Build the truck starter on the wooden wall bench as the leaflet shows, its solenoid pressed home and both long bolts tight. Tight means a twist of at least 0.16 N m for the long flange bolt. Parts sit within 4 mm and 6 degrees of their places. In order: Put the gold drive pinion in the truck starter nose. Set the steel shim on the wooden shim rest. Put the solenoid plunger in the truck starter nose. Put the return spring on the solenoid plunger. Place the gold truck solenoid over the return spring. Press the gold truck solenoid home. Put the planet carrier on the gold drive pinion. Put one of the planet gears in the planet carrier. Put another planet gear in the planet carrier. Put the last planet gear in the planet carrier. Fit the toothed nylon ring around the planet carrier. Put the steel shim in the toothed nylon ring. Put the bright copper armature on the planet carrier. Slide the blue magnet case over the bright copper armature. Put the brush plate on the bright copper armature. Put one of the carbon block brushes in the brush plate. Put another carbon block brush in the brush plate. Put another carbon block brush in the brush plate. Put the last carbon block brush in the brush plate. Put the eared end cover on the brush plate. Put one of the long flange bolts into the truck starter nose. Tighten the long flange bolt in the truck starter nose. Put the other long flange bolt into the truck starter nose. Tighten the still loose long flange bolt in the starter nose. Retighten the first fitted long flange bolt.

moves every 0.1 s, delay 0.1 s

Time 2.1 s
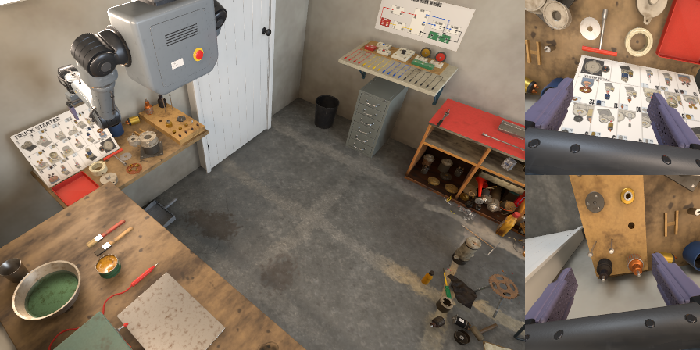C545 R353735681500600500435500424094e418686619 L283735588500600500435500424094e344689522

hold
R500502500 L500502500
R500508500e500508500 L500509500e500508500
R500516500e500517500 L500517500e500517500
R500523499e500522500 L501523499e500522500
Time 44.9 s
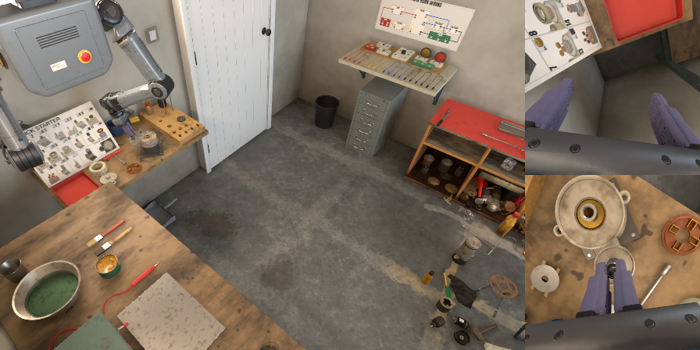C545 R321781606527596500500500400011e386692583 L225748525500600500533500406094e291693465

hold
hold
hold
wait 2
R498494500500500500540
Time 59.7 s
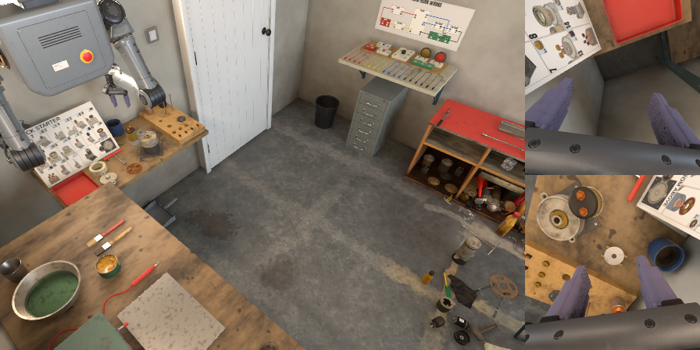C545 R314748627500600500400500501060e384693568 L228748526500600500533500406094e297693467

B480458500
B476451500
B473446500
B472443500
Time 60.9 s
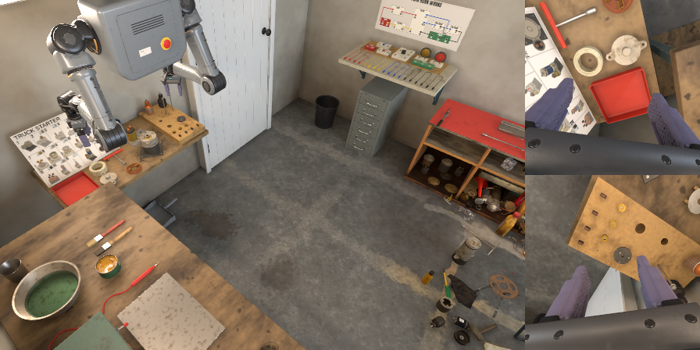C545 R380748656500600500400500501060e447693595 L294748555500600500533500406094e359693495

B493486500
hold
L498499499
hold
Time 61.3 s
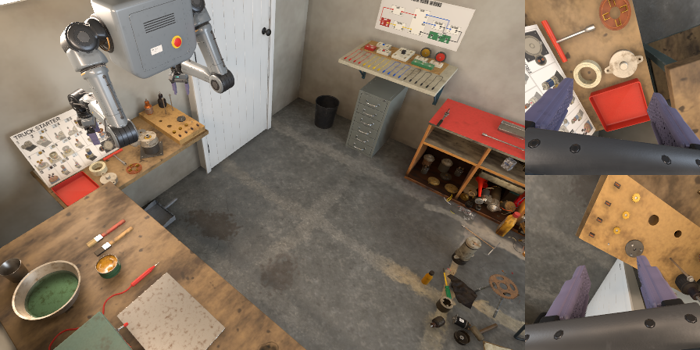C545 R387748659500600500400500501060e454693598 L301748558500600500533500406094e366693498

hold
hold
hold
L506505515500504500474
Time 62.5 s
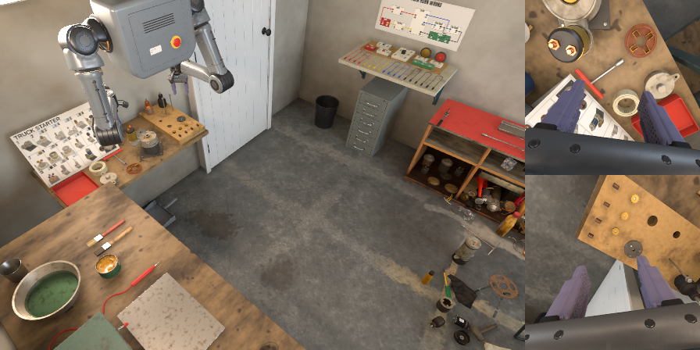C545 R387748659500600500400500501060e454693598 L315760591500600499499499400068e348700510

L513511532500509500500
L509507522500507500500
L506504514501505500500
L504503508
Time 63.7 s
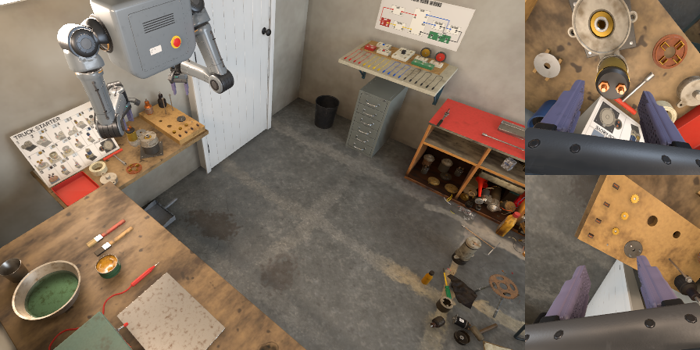C545 R387748659500600500400500501060e454693598 L320767606500600500485500401068e346701521

L500522500
L500522499
L500521500
L500517501
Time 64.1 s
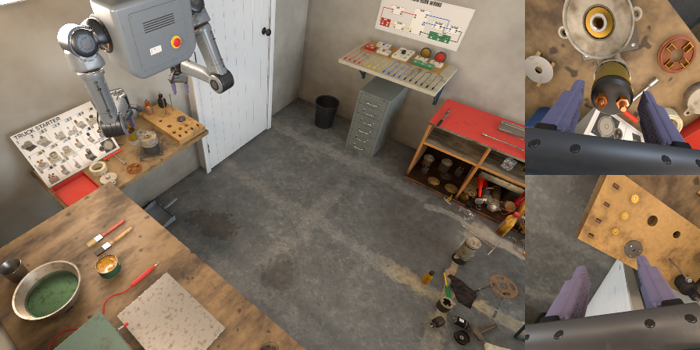C545 R387748659500600500400500501060e454693598 L320776606500600500485500401068e348701522

L500511500
L500505499
L500502500
hold
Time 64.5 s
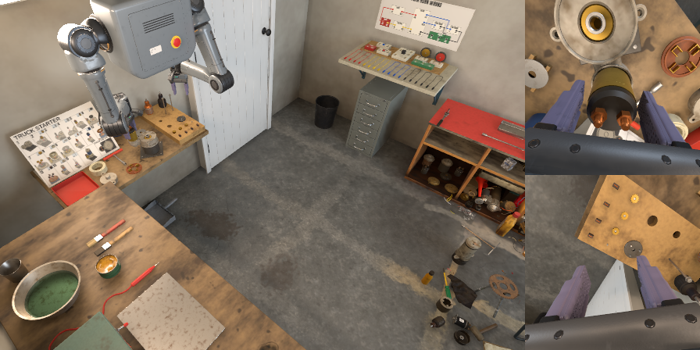C545 R387748659500600500400500501060e454693598 L320781606500600500485500401068e349702524

L500500500500500500460
L500500500500500500460
L500500500500500500460
L500499500500500500460
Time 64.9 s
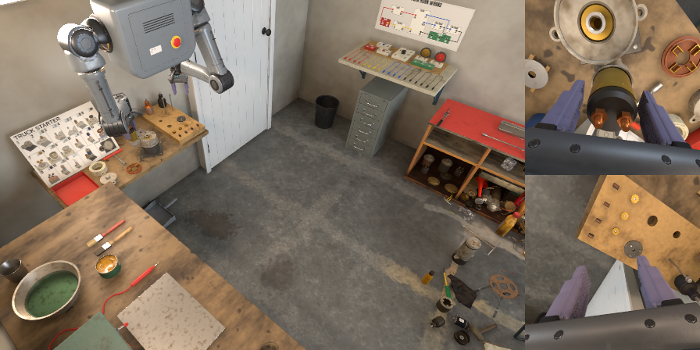C545 R387748659500600500400500501060e454693598 L320781606500600500485500401063e349702524

L500499500500500500460
L500499500500500500490
L500499500500500500490
L500499500500500500490
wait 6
L499499500
hold
hold
L499498500500495501500
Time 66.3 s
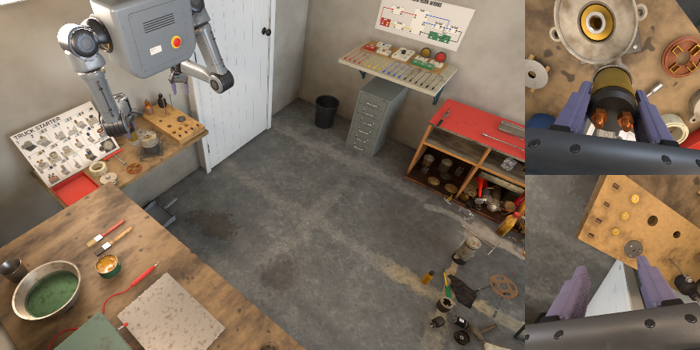C545 R387748659500600500400500501060e454693598 L320781606500600500485500401052e349702524

L499498500500490501500
L499498500500487500500
L499498500500485500500
L499499500500485501500
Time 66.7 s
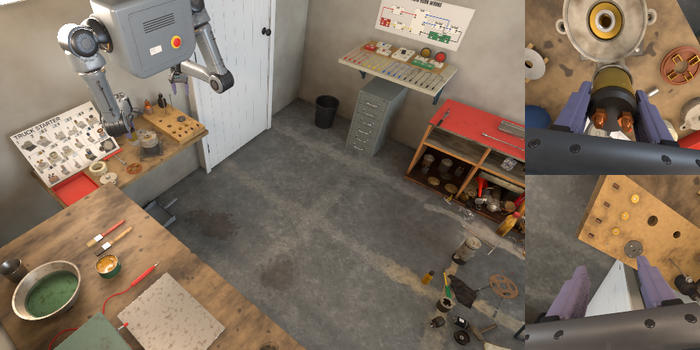C545 R387748659500600500400500501060e454693598 L320781606500600500500500400052e350702525

L499499500500486501500
L499499500500489500500
L499499500500492500500
hold
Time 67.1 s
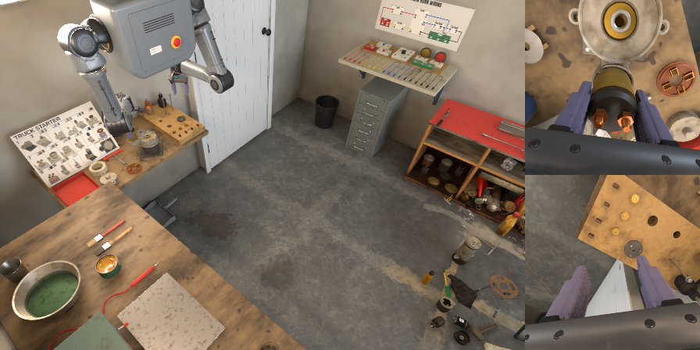C545 R387748659500600500400500501060e454693598 L320781606500600500520500402052e351701526

L499499500500499501500
hold
hold
L499502500
L499506500
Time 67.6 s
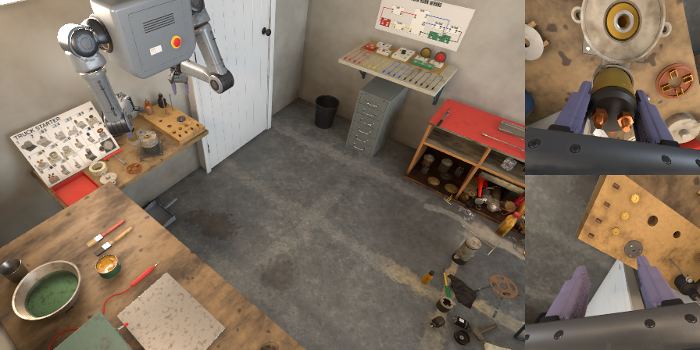C545 R387748659500600500400500501060e454693598 L320781606500600500522500402052e352701526

L499510500
L499513499
L500513499
hold
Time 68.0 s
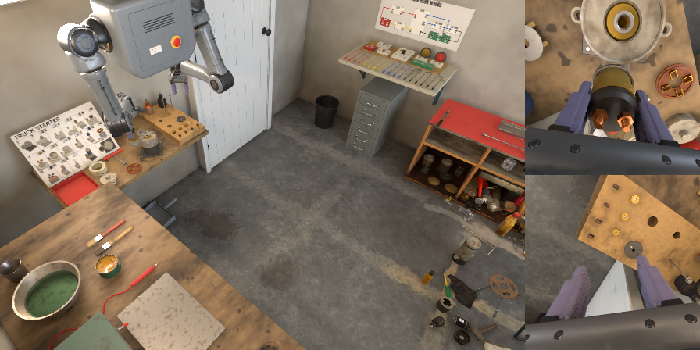C545 R387748658500600500400500501060e454693598 L320782606500600500522500402052e352701527

hold
L499509499
L499505499
L499501500
L499497500
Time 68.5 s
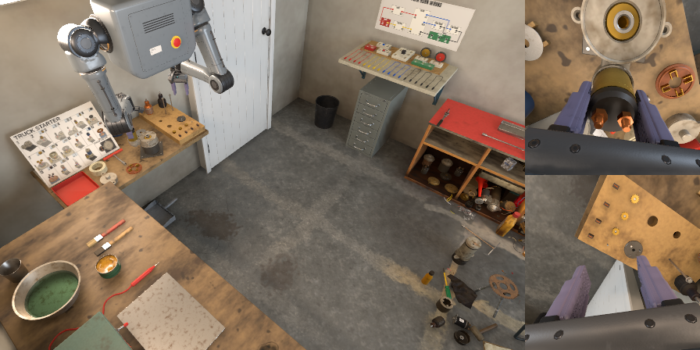C545 R387748659500600500400500501060e454693598 L320782606500600500522500402052e352702526

hold
hold
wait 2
L499498500500500500510
L499498500500500500508
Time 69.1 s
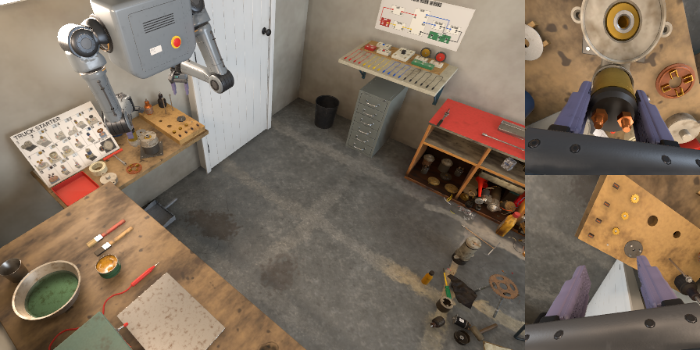C545 R387748659500600500400500501060e454693598 L320782606500600500522500402052e352701527

hold
hold
hold
hold
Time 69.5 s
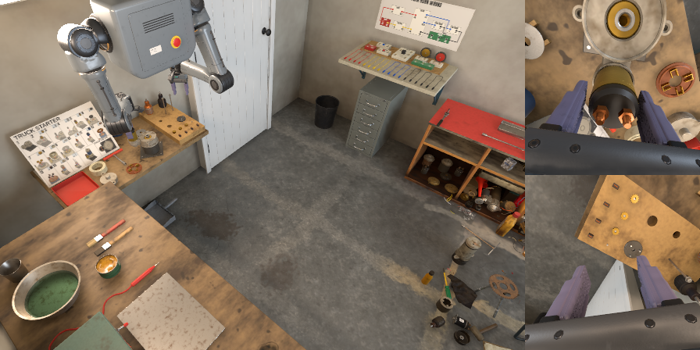C545 R387748659500600500400500501060e454693598 L320781606499600500522500402060e351701526

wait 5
L501501500
hold
hold
hold
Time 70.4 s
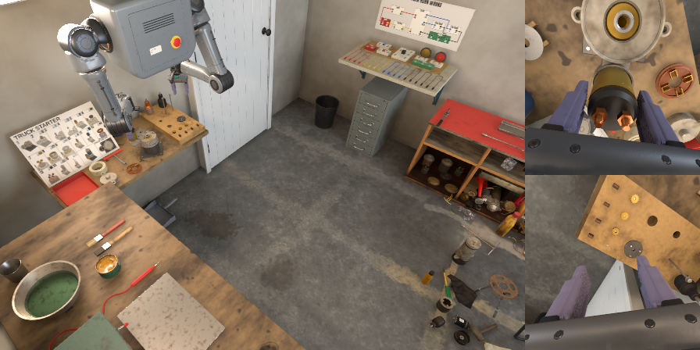C545 R387748659500600500400500501060e454693598 L320781606500600500522500402060e351701526

R497512504500494500512 L500489500
R493525509500487500500 L500477500
R490533511500483500500 L499472500
R491536512500482500500 L498472498
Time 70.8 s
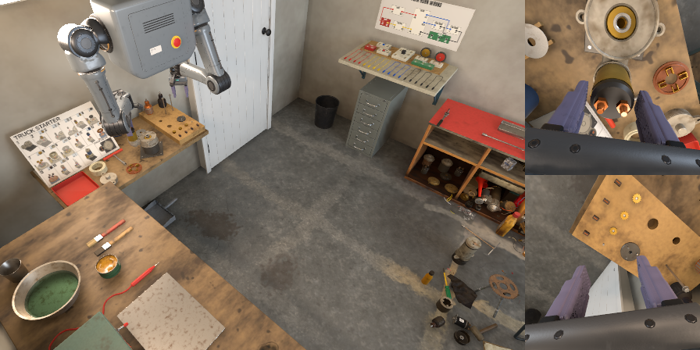C545 R385755661500600500401500488060e450694598 L320775606499600500522500402060e350701525

R491536512500481500500 L496475489500503500500
R490536512500481500500 L491478477500507500500
R491537513501481500500 L487481466500509500500
R491537513501481500500 L483483460500511500500
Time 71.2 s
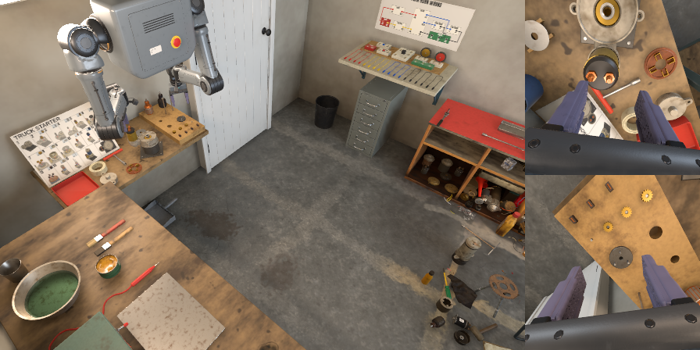C545 R380774667500600500410500457072e440698603 L317763597499600500513501401060e347700513

R491536513500482500500 L483484458500512500500
R491535513500482501500 L483484457499512500500
R492532512500483501500 L483484457499511500500
R493528510500485500500 L482485458500511500500
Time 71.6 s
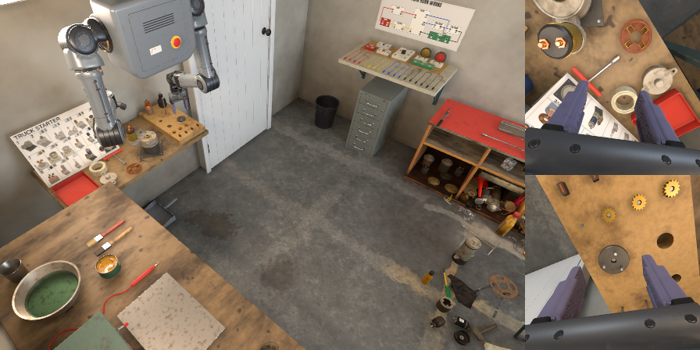C545 R376788672500600500423500436072e436700610 L310756580499600500497500400060e352698503

R494520507500489500500 L483485459500511500500
R497513505500493500500 L484485461499511500500
R499508502 L486488467499509500500
R498504501501498500500 L490491475500507500500
